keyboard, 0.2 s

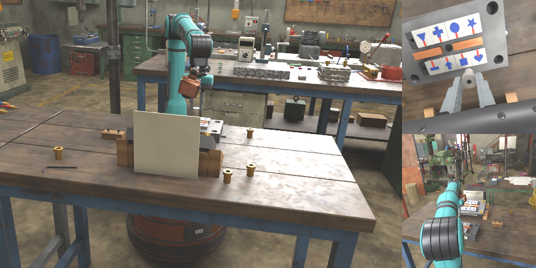R 4 394 1293, 1 100 0, 99 -1 -15, 24. Base. Camera 524, 2 36 93, 100 -5 0

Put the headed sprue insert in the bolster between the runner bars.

> a13 f5 w25 x23
